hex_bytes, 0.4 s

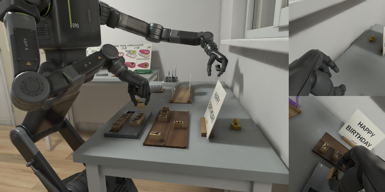R -22 228 789, 8 100 -1, 97 -8 -22, 14, tips 15 26 124, 15 66 125, 7 44 64, -10 41 57, -22 41 52. L 336 161 1003, -35 86 -37, -72 0 69, 19, tips 15 -23 124, 15 -70 125, 6 -44 75, -10 -40 66, -21 -39 60. Base. Camera 292, -1 25 97, 100 4 0

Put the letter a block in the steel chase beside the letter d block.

7335C28C77BA7FE824FF380080080080080080080080A7F48048167F68008008008038077FE800800800CD5800800800800800800800800800800800800800800800800800800
